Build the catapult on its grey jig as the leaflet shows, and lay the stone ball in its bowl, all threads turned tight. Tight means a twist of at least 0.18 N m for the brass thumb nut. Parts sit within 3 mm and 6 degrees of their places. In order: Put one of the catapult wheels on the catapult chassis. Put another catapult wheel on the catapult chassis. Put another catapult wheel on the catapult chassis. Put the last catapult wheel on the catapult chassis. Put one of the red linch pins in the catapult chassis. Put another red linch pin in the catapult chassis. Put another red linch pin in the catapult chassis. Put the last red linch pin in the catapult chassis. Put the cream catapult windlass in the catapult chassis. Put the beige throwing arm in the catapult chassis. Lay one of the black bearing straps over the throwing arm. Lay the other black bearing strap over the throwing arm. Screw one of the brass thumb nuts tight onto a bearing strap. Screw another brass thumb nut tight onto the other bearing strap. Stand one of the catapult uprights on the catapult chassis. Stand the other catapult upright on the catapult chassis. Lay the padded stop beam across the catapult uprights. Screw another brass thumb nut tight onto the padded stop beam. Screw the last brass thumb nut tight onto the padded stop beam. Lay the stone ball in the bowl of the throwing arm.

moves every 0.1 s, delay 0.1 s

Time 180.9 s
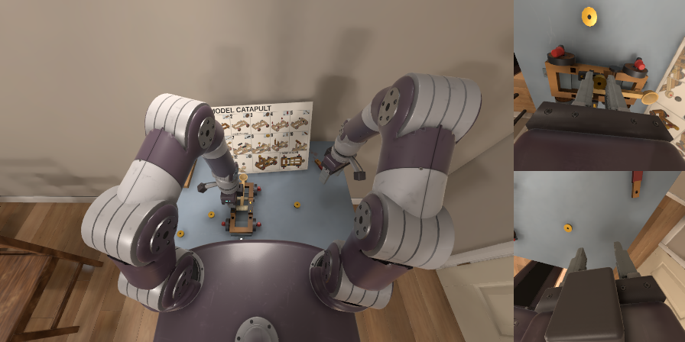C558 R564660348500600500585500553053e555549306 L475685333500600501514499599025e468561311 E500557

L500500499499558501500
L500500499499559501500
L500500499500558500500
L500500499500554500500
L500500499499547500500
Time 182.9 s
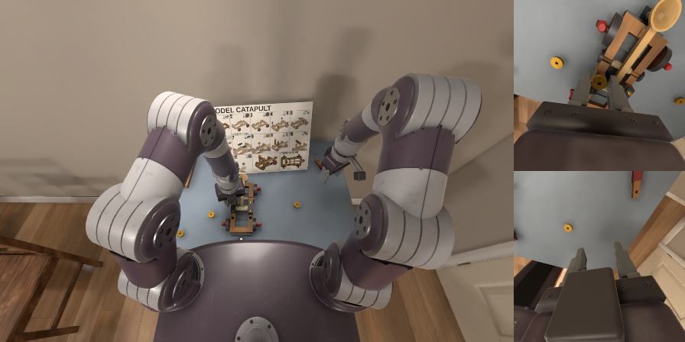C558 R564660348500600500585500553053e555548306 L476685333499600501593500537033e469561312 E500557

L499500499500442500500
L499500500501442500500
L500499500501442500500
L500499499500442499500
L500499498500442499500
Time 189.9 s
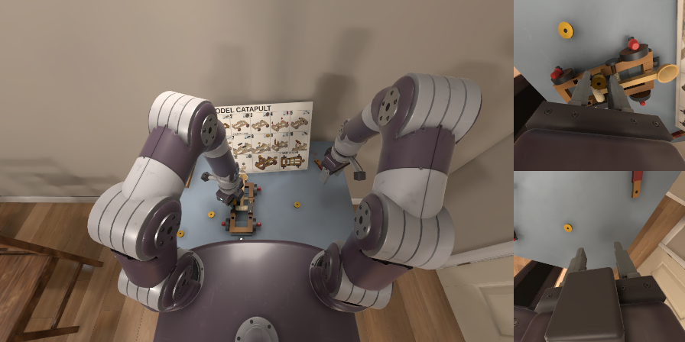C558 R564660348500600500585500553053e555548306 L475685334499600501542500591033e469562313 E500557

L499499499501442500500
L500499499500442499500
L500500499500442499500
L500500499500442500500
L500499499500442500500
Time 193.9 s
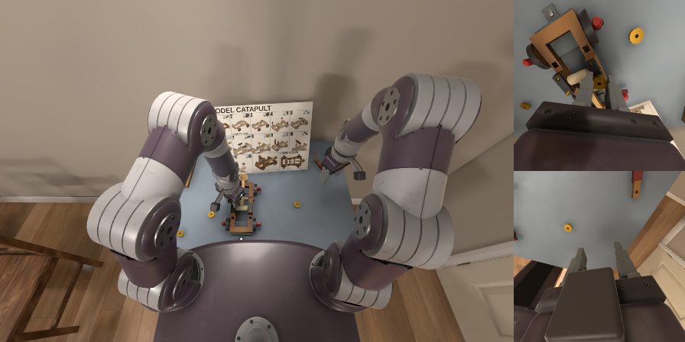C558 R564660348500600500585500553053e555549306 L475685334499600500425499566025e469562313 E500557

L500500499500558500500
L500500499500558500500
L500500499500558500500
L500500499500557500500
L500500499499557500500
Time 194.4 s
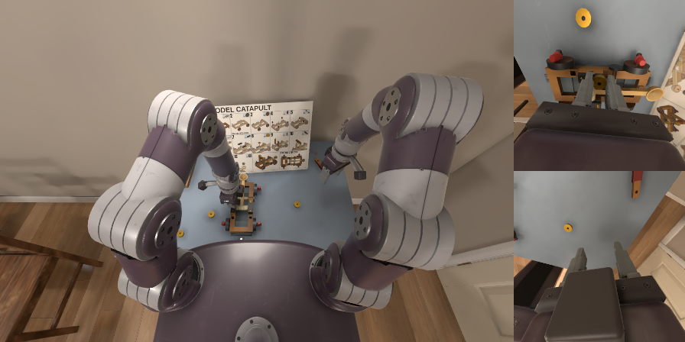C558 R564660348500600500585500553053e555548305 L476685334499600501525499597025e469561313 E500557

L500500499499558500500
L500500499500557500500
L499500499500555500500
L499500499500552500500
L499500499500538501500
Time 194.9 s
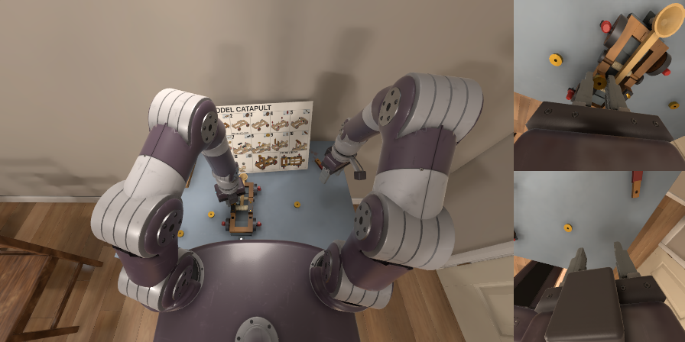C558 R564660348500600500585500553053e555548305 L475685333500600501597500526025e469561313 E500557

L500500499500518501500
hold
hold
hold
L499500499500500500510
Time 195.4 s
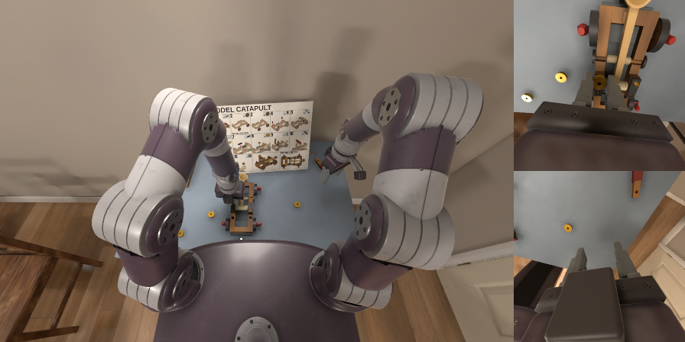C558 R564660348500600500585500553053e555548305 L476685334499600501600501491025e470561313 E500557

L499500499500500500508
hold
hold
L500499499500490500500
L500499499500472500500
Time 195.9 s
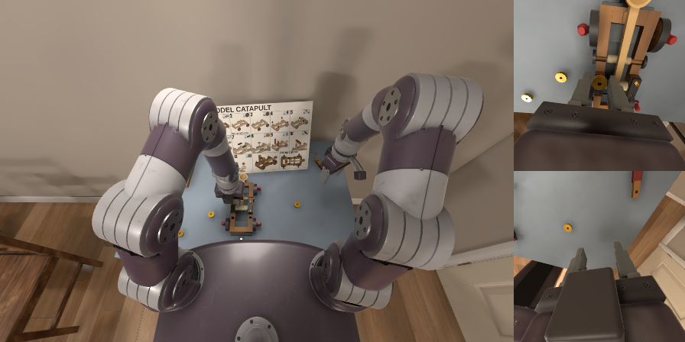C558 R564660348500600500585500553053e555548305 L475685333499600501600501491033e469561314 E500557

L500499500500458500500
L499499500501450500500
L499499499501447500500
L500499499501446500500
L500499499500446500500
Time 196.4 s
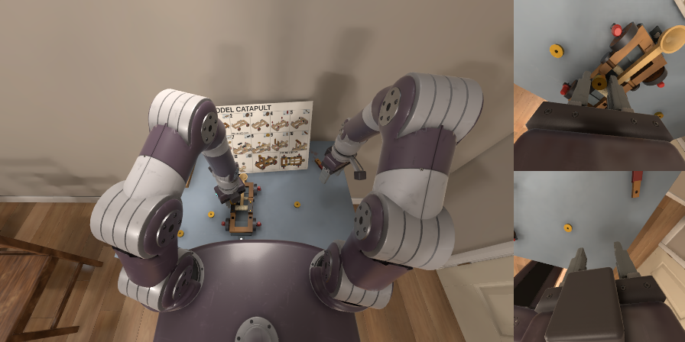C558 R564660348500600500585500553053e555548305 L475685334499600501578500562033e469561313 E500557

L500499499500446499500
L500500499501446500500
L499500499501446500500
L499499499500447500500
L499499499500446499500
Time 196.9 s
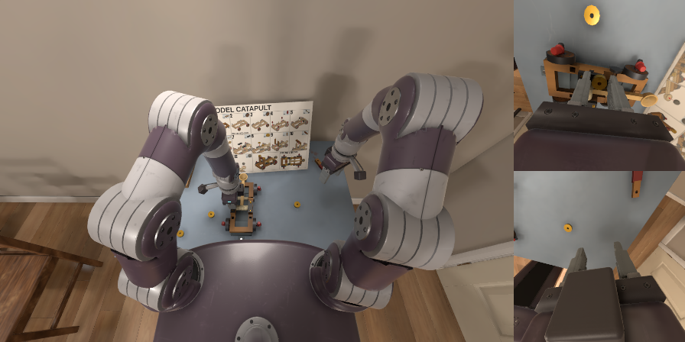C558 R564660348500600500585500553053e555548305 L476685333499600501489499599033e469561312 E500557

L500499499500446500500
L500499499500446500500
L500500499501446500500
L499500500501446500500
L499499499500447499500
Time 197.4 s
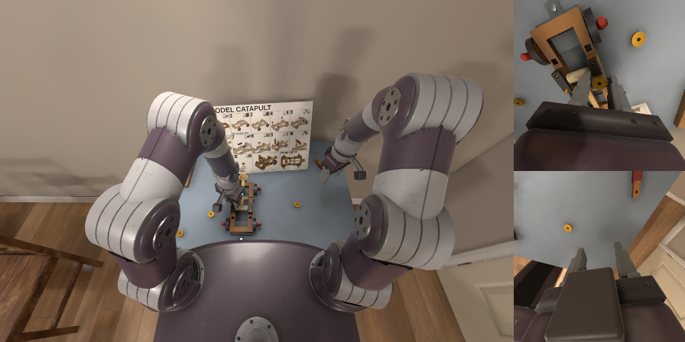C558 R563660348500600500585500553053e555548305 L475685333499600501409499542033e469561312 E500557

L500499499500447499500
L500499499501446500500
L500499499501446500500
L500500499500447500500
L499500499500446499500
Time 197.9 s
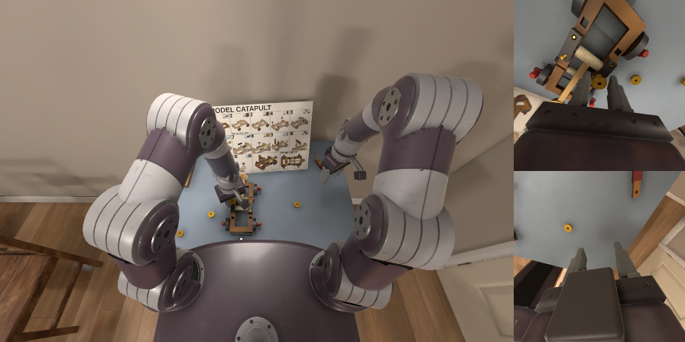C558 R564660348500600500585500553053e555548305 L476685334499600501416500446033e469561311 E500557

L499499499501449499500
L500499499501453500500
L500499499500465500500
L500499500500483500500
L500499500500496500467
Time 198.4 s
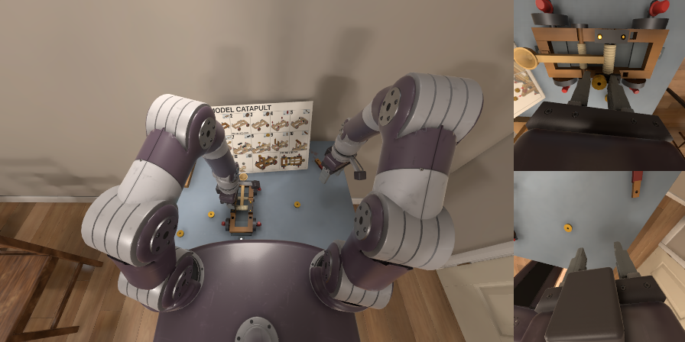C558 R564660348500600500585500553053e555548305 L475685333500600501488501401033e468562311 E500557

hold
hold
hold
L499500499500510500500
L499500499500528500500
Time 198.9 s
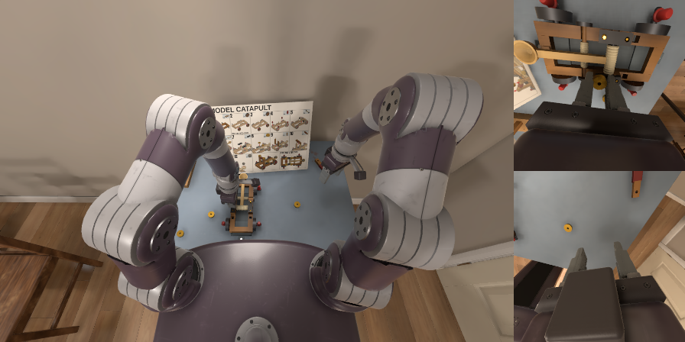C558 R564660348500600500585500553053e555548305 L476685334499600500491500400025e469562311 E500557

L499500499500543500500
L499500499500550500500
L499500499500553500500
L499500499500555500500
L499500499500554500500
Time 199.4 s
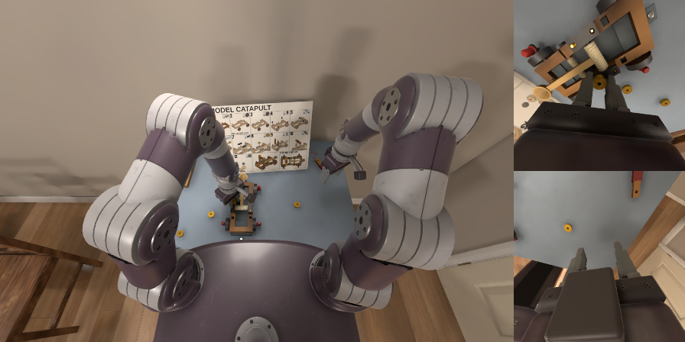C558 R563660348500600500585500553053e555548305 L475685334500600501424500435025e469562311 E500557

L499500499499555500500
L499500499499554501500
L499500499500555501500
L500500499500554500500
L500500499500554501500
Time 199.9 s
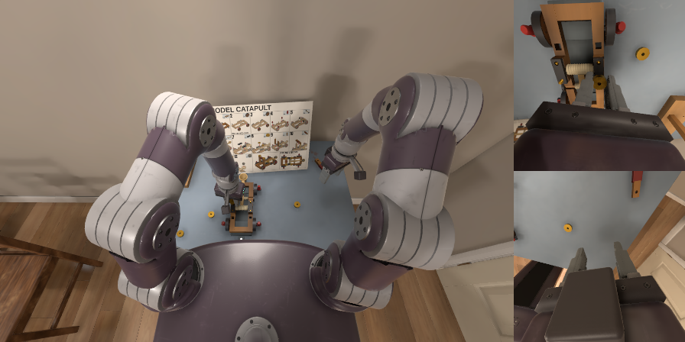C558 R564660348500600500585500553053e555548305 L475685334500600501405499531025e469561312 E500557

L499500499500554501500
L499500499500555500500
L500500499500555500500
L500500499500555501500
L500500499499555501500
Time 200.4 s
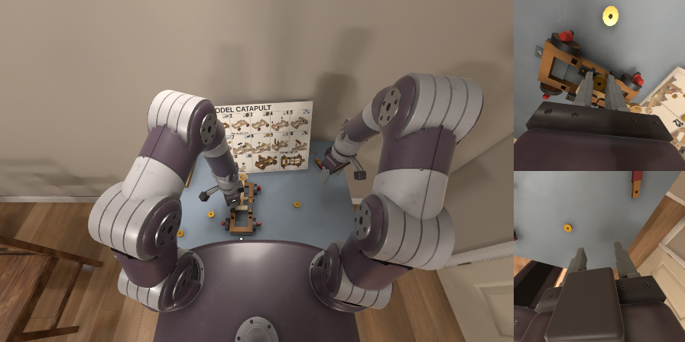C558 R563660348500600500585500553053e555548305 L475685333500600501476499597025e469561313 E500557

L500500499499555500500
L500500499500553500500
L499500499500549500500
L499500499500535500500
L499500499500517500500
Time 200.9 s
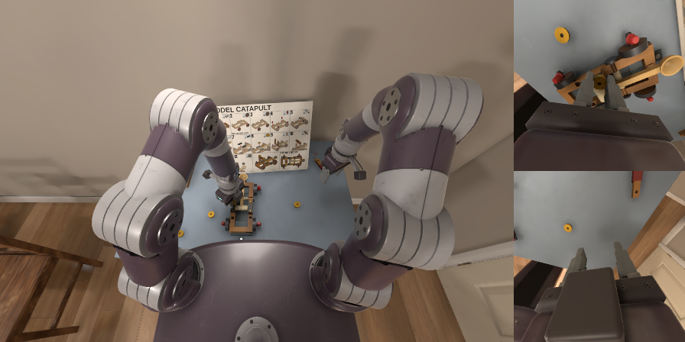C558 R564660348500600500585500553053e555548305 L475685333499600501568500574023e469561314 E500557

hold
hold
L500499499500515500500
L500499499500527500500
L500499499500520500500
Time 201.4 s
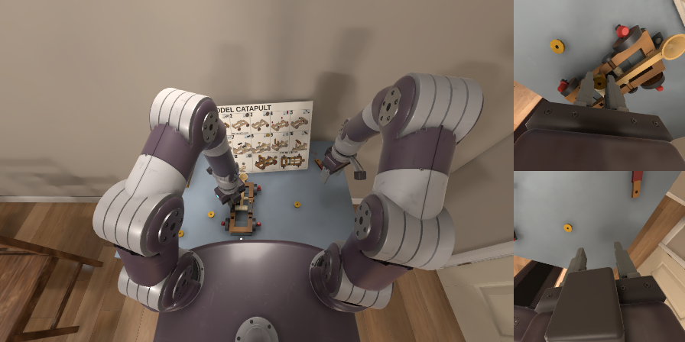C558 R563660348500600500585500553053e555548305 L475685333499600501582500557023e469561314 E500557

L500499500500508500500
hold
hold
L500500500500501500510
hold
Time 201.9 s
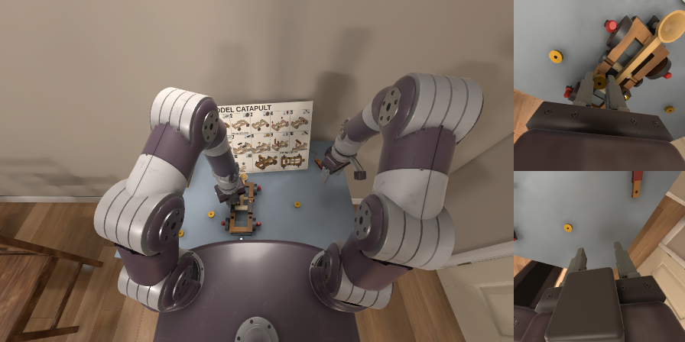C558 R564660348500600500585500553053e555548305 L476685333499600501591500542024e470561314 E500557

hold
L499499499
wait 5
L499500499
hold
L499499499
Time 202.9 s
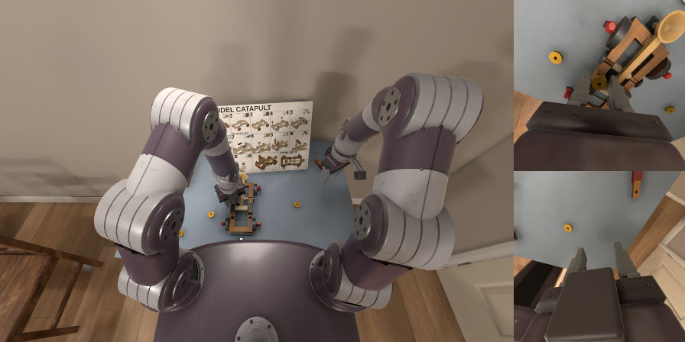C558 R563660348500600500585500553053e555548305 L475685334499600501591500541034e470561314 E500557

hold
hold
L500496499
L500491499
L499487499
L499485498500499500507
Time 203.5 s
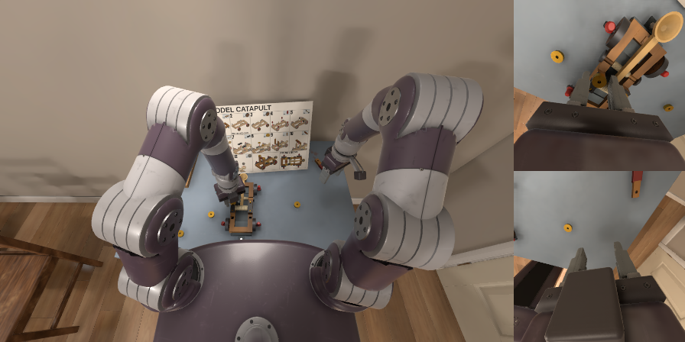C558 R563660348500600500585500553053e555548305 L475683334499600501591500541034e469560313 E500557

L498485498500494500500
L495486498500488500500
L491492497500479500500
L488497495500471500500
L487499494500467500500
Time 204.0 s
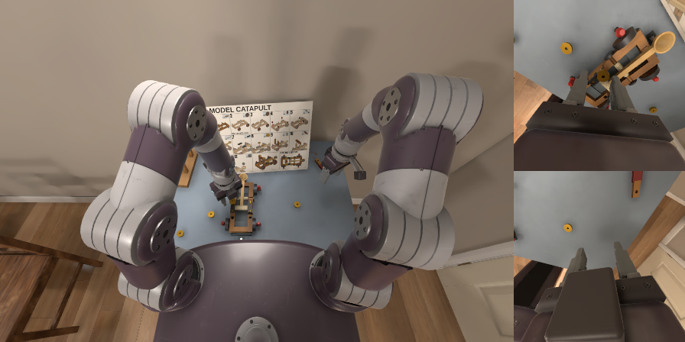C558 R563660348500600500585500553053e555548305 L473677333499600501579500562041e466554309 E500557

L486499495500466500500
L486500495500465500500
L487500494500466500500
L487500494500466500500
L487500495500466500500
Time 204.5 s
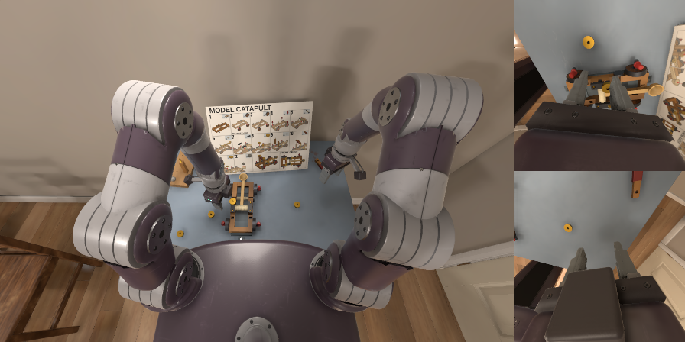C558 R564660348500600500585500553053e555548305 L466677330500600501526499597041e462553308 E500557

L487501495500466500500
L488502495500466500500
L490504496500466500500
L491506496500465501500
L491507496500465501500
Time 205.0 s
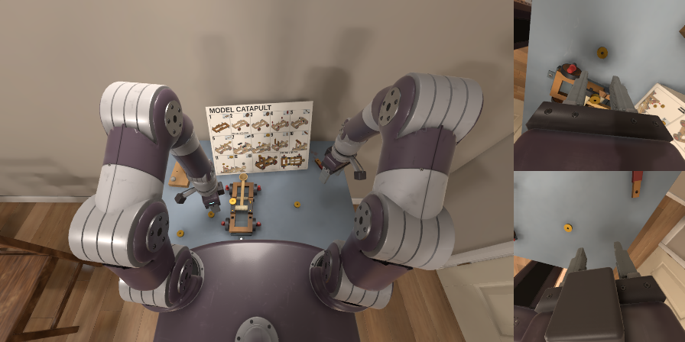C558 R564660348500600500585500553053e555548305 L459679328500600500462500592041e457554309 E500557

L492508496500466500500
Re500500501 L492509497500466500500e494509503
L493510497500466500500
L493510497500465500500
L494510497500466500500
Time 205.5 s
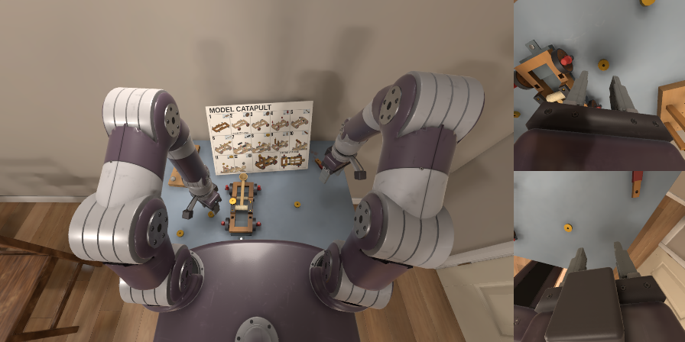C558 R564659348500600500585500553053e555548305 L455684327500600500413500550041e455558311 E500557

L495511497500470500500
L496512497500474500500
L497512498500483500500
L498512499500492500500
L499507499
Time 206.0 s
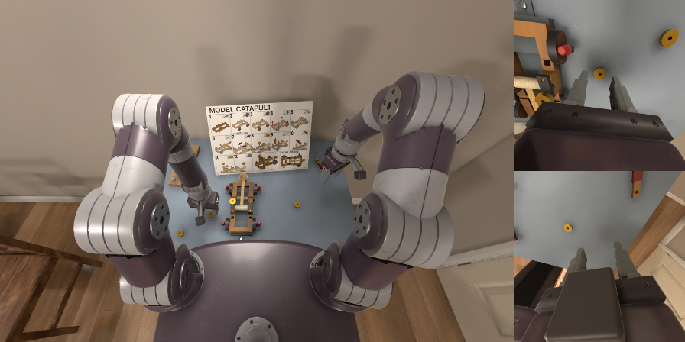C558 R564659348500600500585500553053e555548305 L453690326500600500400500506041e453563315 E500557

L500502499501500500500
Le500502488
hold
hold
Re501495506 L499503499500501500500
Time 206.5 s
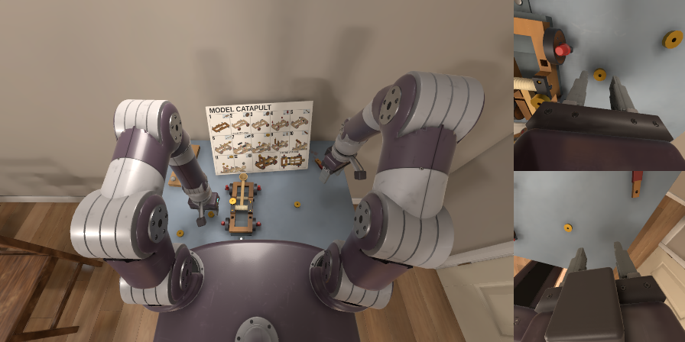C558 R564659348500600500585500553053e555548305 L453692326500600501400500506041e453565314 E500557

L499508500500502500500
L499512501500502501500
L500513499500502501500
L500511499
L500509499
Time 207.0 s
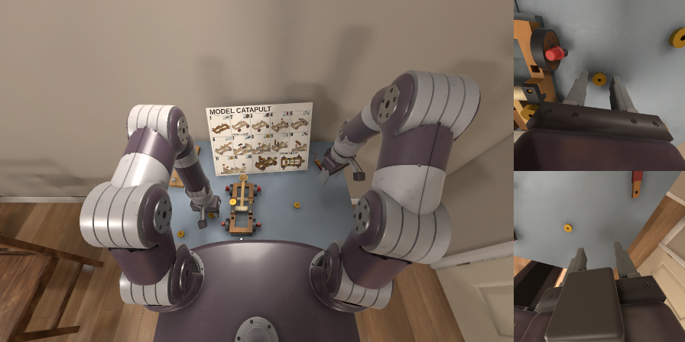C558 R564661348500600500585500553053e555548307 L453699326499600500400499509041e453572318 E500557

hold
hold
hold
L499500500500500499460
hold
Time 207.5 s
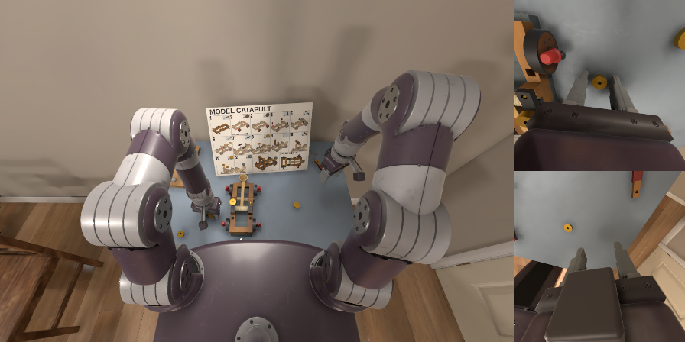C558 R564661348500600500585500553053e555548307 L453701326500600500400500509041e453574319 E500557

L500499499
hold
L500499499
hold
hold
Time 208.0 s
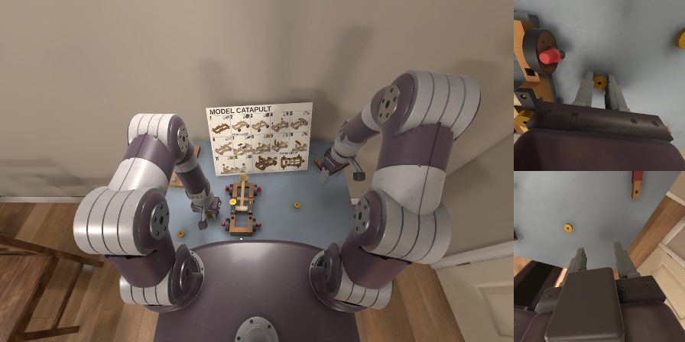C558 R564661348500600500585500553053e555548307 L453701326500600500400500509025e453575316 E500557

hold
Le501499510
Le501498516
Le501498522
Le502497525
Le502497525
Le502497525
Le502497526
Le502496526
L500498500
Le502496525
L500494499
L500489499
L502482499500496501500
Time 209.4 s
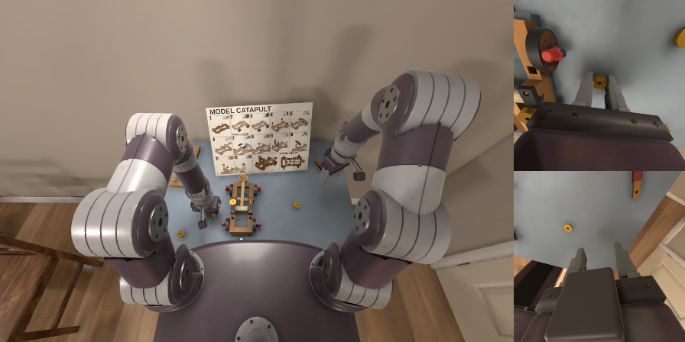C558 R564661348500600500585500553053e555548307 L453699326500600500400500509025e453574315 E500557

L505476500500490501500
L512470501500480501500
L519467502500471500500
L524470503500467500500
L526474504499467500500
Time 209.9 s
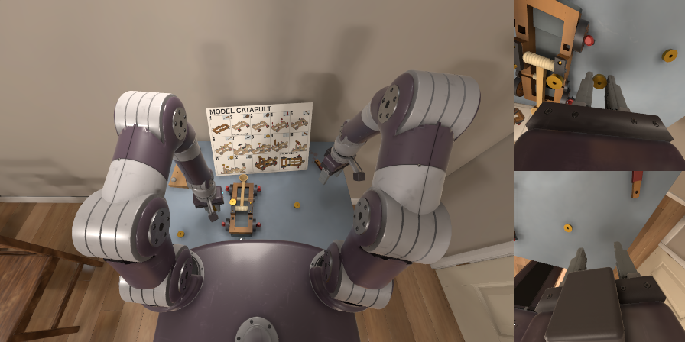C558 R564661348500600500585500553053e555548307 L459685327500600501403500474025e457560312 E500557

L530481505499466500500
L537487506500464500500
L542493507501464500500
L545497507500463499500
L544500507500465499500
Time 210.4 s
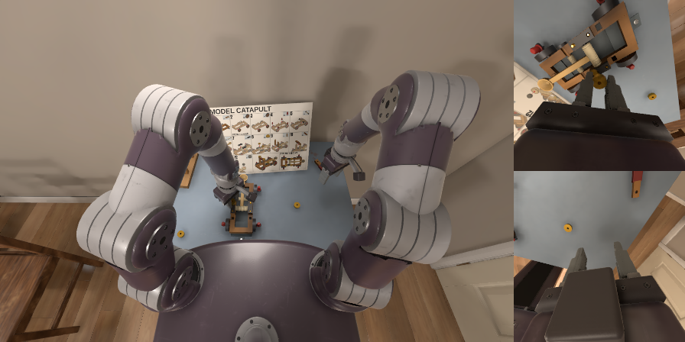C558 R564661348500600500585500553053e555548307 L478677331498600501439499421025e468555307 E500557

L540504506501468499500
L528508504501478499500
L513513502500490499500
L502511500500497499500
L499505499
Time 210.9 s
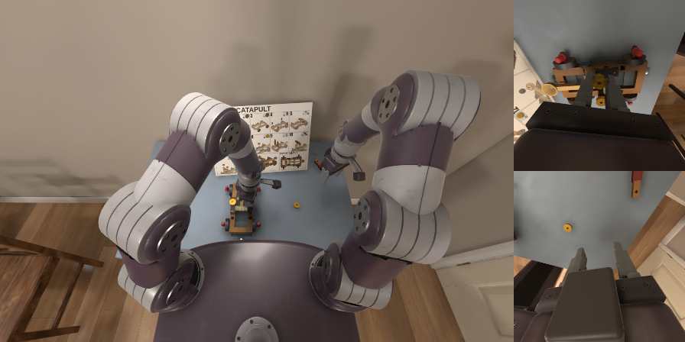C558 R563661348500600500585500553053e555548307 L492682333499600500474499403025e479560309 E500557

hold
hold
hold
hold
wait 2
L499500500501500499500
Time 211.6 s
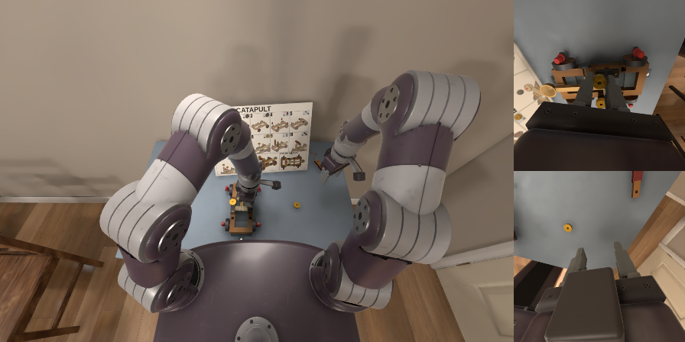C558 R563661348500600500585500553053e555548307 L493682333499600500474500403025e479561309 E500557

L499502500
L499503500
L499503499500500499500
L499503499
L499503499
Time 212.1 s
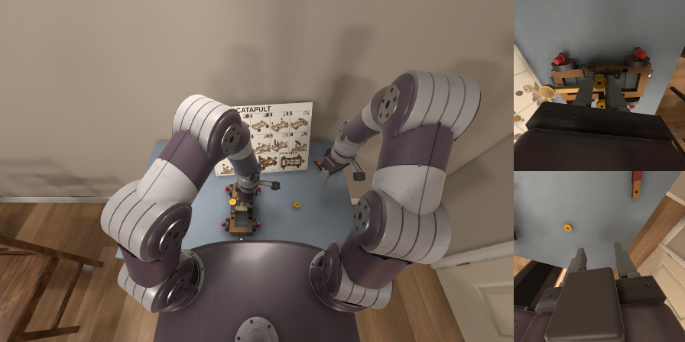C558 R563661348500600500585500553053e555548307 L492684334501600501474501403025e479562310 E500557

L499503499
L500503499
hold
hold
hold
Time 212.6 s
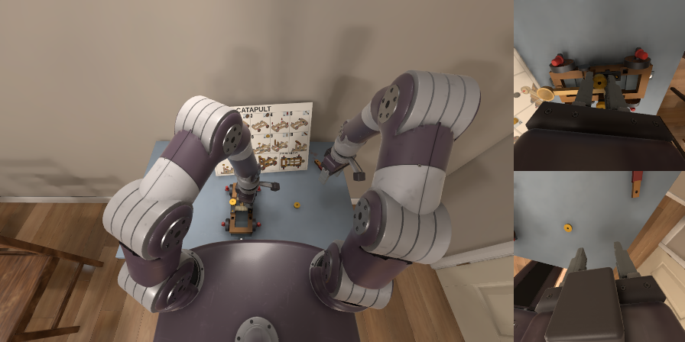C558 R564661348500600500585500553053e555548307 L492685334501600501475501403025e479563311 E500557

hold
hold
L500500500500518500500
L500500500501537500500
L500500500501548500500
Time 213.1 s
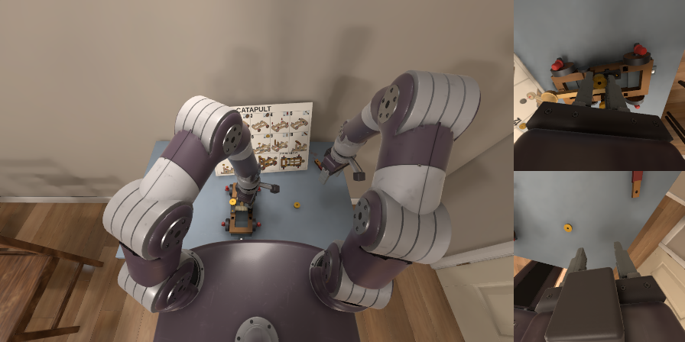C558 R563661348500600500585500553053e555548307 L492685334501600501457501410025e479563311 E500557

L500500500501552500500
L500500500501553500500
L500500500500553500500
L500500500500554500500
L500500500501553500500
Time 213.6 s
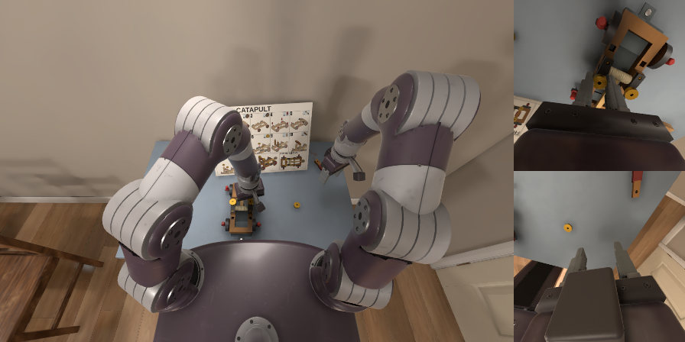C558 R563661348500600500585500553053e555548307 L492685334501600500400501495025e479563311 E500557

L500500500501553500500
L500500499501554500500
L500500499501554500500
L500500499501554500500
L500500499501553500500
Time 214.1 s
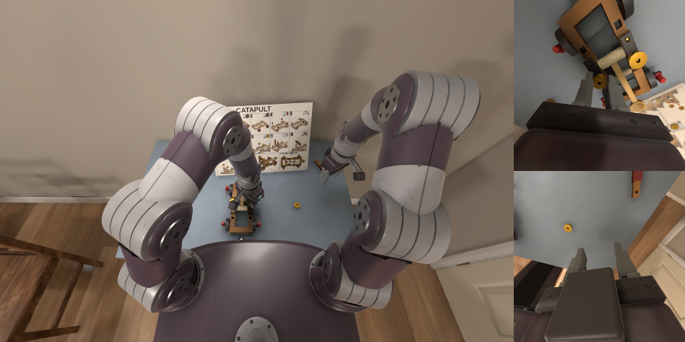C558 R564661348500600500585500553053e555548307 L493685334501600501434500575025e479563311 E500557

L500500499501554500500
L500500499501554500500
L500500499501553500500
L500500499501554500500
L500500499501554500500
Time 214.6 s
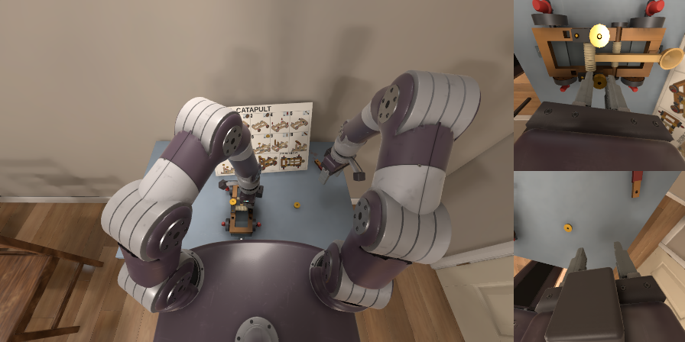C558 R564661348500600500585500553053e555548307 L493685334501600500528499596025e479563310 E500557

L500500499501554500500
L500500499501554500500
L499500499501554500500
L499501499501553500500
L499501499501550500500
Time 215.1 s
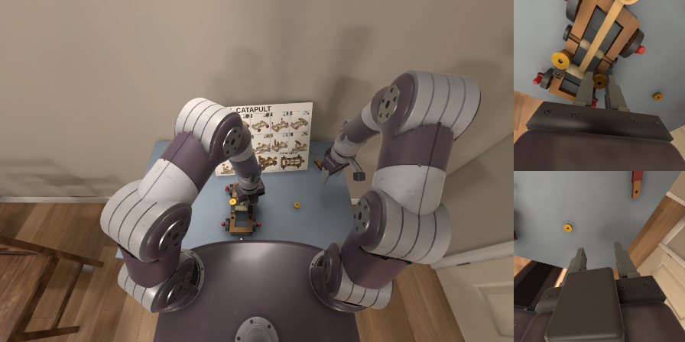C558 R563661348500600500585500553053e555548307 L493685333500600501596500527025e479563310 E500557

L499501499500543499500
L499501499500526500500
L499500499500509500500
hold
hold
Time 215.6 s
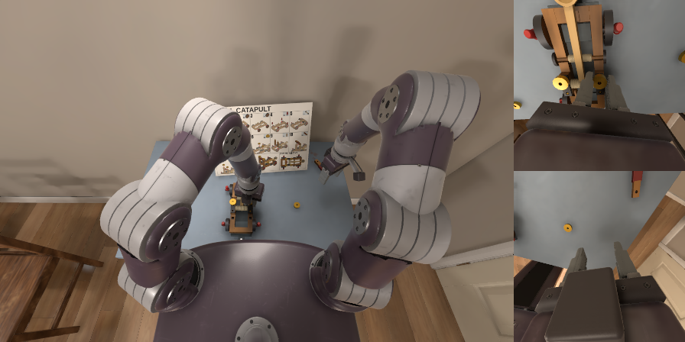C558 R563661348500600500585500553053e555548307 L492685333501600501597500476025e479563310 E500557

L500501499500500500510
L500501499500500500508
hold
L499499499
L499499499500496500500
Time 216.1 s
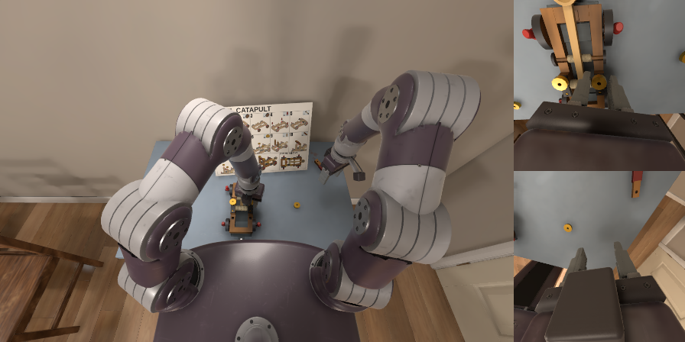C558 R563661348500600500585500553053e555548307 L493686333500600501597500476033e479564310 E500557

L499499499500480500500
L500499499500462500500
L500499499500450500500
L499499499500445500500
L499499500500442500500
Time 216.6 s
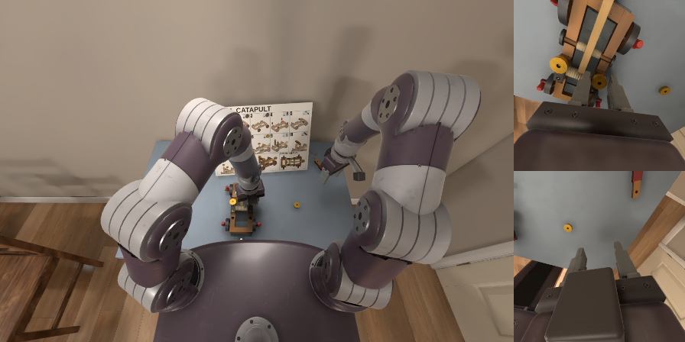C558 R563661348500600500585500553053e555548307 L493686333500600501594499535033e479564310 E500557

L499499500500442500500
L499499499500442500500
L500499499500442500500
L500499499500443500500
L499499499500442500500
